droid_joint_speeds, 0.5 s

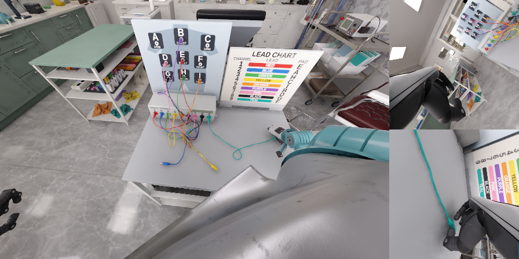R joints -30 19 46 104 24 -43 -29, 209 -640 5, -11 -51 -85, 98 -21 -1, 13, tips 17 28 107, 17 67 107, 6 44 74. L joints -9 21 29 128 63 -61 -45, 429 338 182, 55 -6 -83, -71 50 -50, 13, tips 18 -27 107, 17 -67 108, 7 -43 74. Torso joints 349. Base. Head -33 52. Camera 117 -41 598, 51 -34 -79, -55 -84 0

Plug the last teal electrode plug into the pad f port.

[0.02, 0.00, -0.02, -0.06, -0.01, 0.05, -0.01, 0.90, 0.001, 0.005, 0.000, 0.001, -0.008, 0.001, 0.000, 0.000, 0.000, 0.00, 0.00, 0.00, 0.00, -0.01, 0.00, 0.01, 0.87, 0.000, 0.000, 0.000, 0.000, 0.000, 0.000, 0.000, 0.000, 0.000, 0.000, 0.000, 0.000, 0.000, 0.00, 0.00]
